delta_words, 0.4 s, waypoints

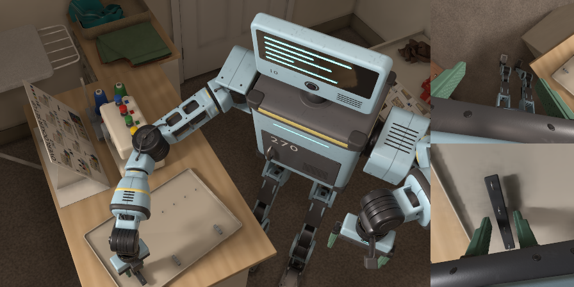R -248 1395 564, 0 100 -1, 78 0 62, 35. L 352 1024 459, -1 100 0, -90 -1 43, 110. Base. Camera 1430, 1 79 61, 100 -1 0

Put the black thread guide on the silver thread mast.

R down 6 away 1 tipaway 0 L right 0
